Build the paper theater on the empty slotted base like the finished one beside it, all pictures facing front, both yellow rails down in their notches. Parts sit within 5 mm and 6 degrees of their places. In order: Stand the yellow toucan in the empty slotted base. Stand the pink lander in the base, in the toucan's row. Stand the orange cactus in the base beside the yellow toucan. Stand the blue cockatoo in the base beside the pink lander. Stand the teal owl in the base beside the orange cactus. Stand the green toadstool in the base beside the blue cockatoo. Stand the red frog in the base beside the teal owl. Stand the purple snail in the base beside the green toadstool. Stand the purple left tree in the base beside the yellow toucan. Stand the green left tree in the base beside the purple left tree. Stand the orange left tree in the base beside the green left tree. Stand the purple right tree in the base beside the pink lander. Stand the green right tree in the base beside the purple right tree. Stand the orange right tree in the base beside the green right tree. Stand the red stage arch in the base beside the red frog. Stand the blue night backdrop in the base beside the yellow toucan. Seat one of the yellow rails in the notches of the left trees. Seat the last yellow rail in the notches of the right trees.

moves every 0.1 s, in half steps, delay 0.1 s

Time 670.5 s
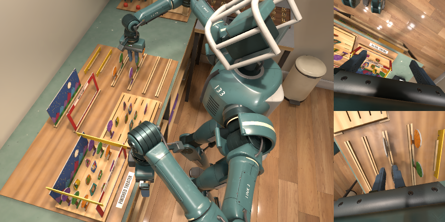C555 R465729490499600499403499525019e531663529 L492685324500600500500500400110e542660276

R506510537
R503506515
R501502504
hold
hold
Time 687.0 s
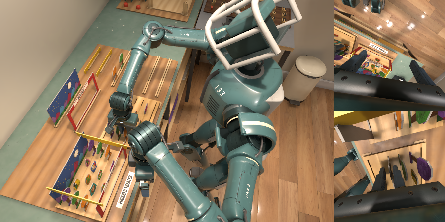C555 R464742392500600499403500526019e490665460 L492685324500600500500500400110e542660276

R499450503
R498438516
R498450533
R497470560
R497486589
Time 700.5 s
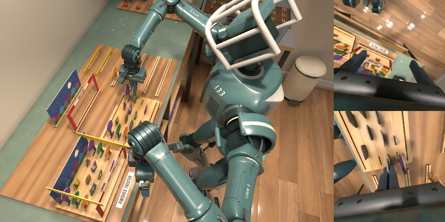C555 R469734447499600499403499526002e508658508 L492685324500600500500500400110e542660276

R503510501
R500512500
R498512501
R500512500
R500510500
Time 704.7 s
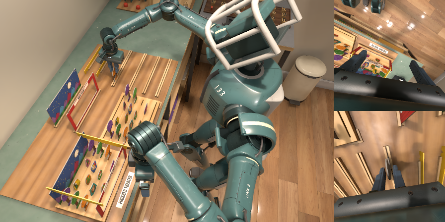C555 R439743485499600500403499526018e507669511 L492685324500600500500500400110e542660276

hold
R500496500
R502474499
R505450494
R520436479
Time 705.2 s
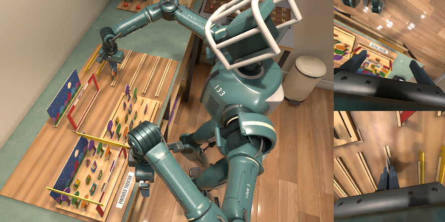C555 R439741485499600500403499526002e508668511 L492685324500600500500500400110e542660276

R535432462e520458511
R546430450e522456511
R553430442e520460508
R555432439e518464505
R555434439e516464502
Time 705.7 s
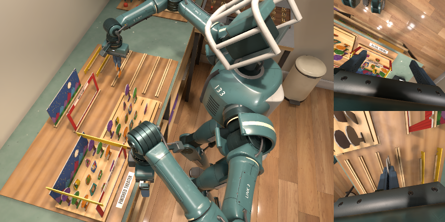C555 R449723474499600500403499526002e513658514 L492685324500600500500500400110e542660276

R556442440
R557452437
R560478432
R565506429
R556532440
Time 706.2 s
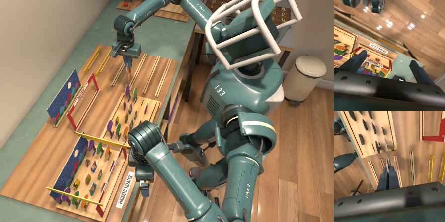C555 R465710457499600500403499526002e515650513 L492685324500600500500500400110e542660276

R540552456
R527576469497500499500e482516488
R520592477
R513584487
R508568494
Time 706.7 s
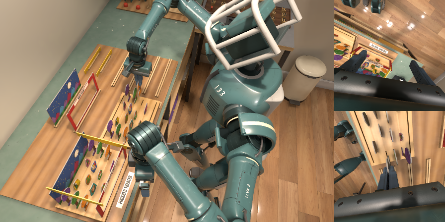C555 R475726446499600499403499526002e511653510 L492685324500600500500500400110e542660276

R502540499
R500518500
R500506500
R500502500
hold
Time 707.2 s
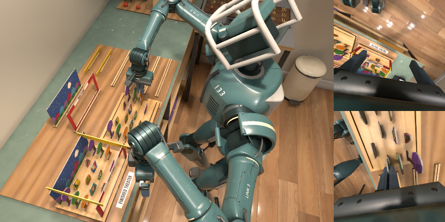C555 R476736445499600499403499526002e508657509 L492685324500600500500500400110e542660276

hold
R502500499
R504506499
R504510499
R503510501
R501510502
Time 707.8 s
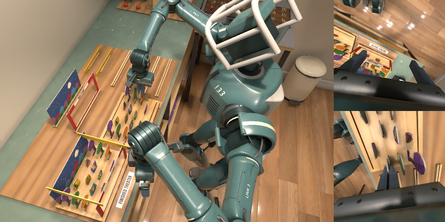C555 R477737445499600499403499526002e508658509 L492685324500600500500500400110e542660276

R500512500
R500512500
R500512500
R500512500
R500510500
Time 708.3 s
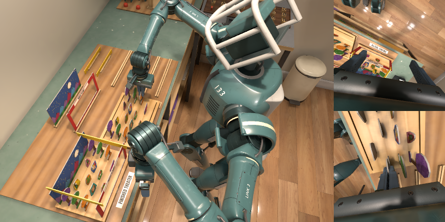C555 R477740445499600499403499526002e508659509 L492685324500600500500500400110e542660276

hold
hold
R500500500500500500517
hold
hold
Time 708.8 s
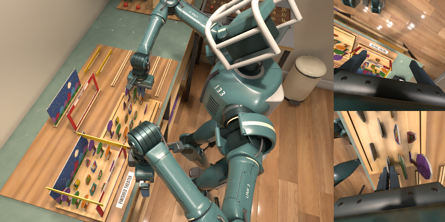C555 R477741445499600499403499526009e507660509 L492685324500600500500500400110e542660276

hold
R500498500
R500476500
R500448500
R500422500e517460503
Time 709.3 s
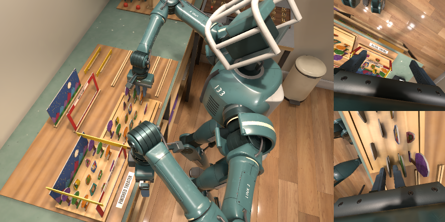C555 R477738445499600499403499526019e508659509 L492685324500600500500500400110e542660276

R500406500500500500507
R500410500
R500426500
R499456498
R499482498
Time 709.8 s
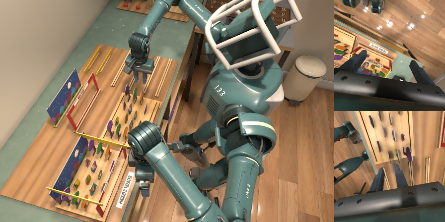C555 R477717445499600499403499526026e513650511 L492685324500600500500500400110e542660276

hold
hold
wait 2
B499499502
B499498508
B498497518
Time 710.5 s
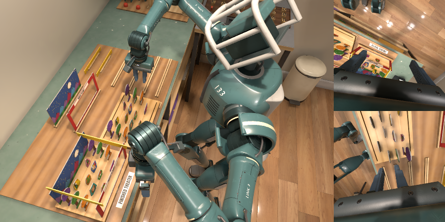C555 R477715444499600499403499525026e513649511 L492685324500600500500500400110e542660276

B496495530
R500500500 B495493540
B494492550
B493490558
B492489565
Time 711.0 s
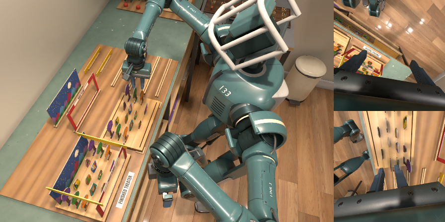C555 R475715433499600499401499511026e502649505 L507685316500600500514500401110e560660276

B492488570
B492487575
B491486578
B491486579
B491487579
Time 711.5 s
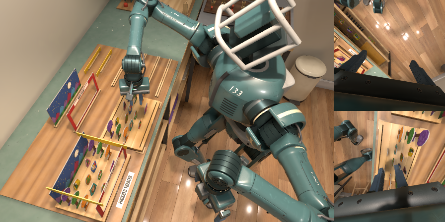C555 R475715410500600499401500483026e483649487 L539685306500600500541500409110e599660282

B491487576
B491487572
B492488567
B493490561
B494491553
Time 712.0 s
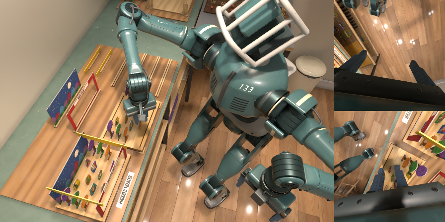C555 R482715389500600499410499457026e468649464 L571685306500600500564500423110e637660300

B495493544
B496494534
B497496523
B499498513
hold
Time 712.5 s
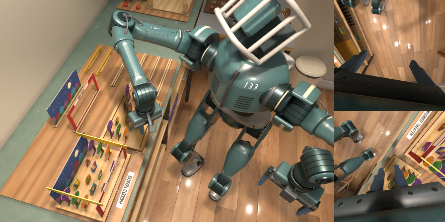C555 R488715379500600499416499445026e462649450 L587685309500600500574500433110e655660314

hold
hold
hold
hold
hold
R477498517500506500500
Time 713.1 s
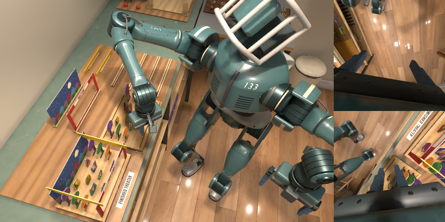C555 R488715379500600499416499445026e462649449 L587685309500600500574500433110e656660314

R452498536500514500500
R432502551500520500500
R422506557500522500500
R417508560502524500500
R417508562502526500500e504520569
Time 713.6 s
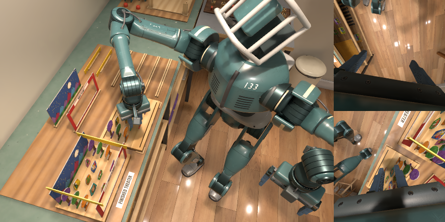C555 R474715389500600498410499457026e461653463 L587685309500600500574500433110e656660314

R417508562500528500500e507518564
R417508560500528500500
R417510560502530500500
R417510560502530500500
R417508562502530500500
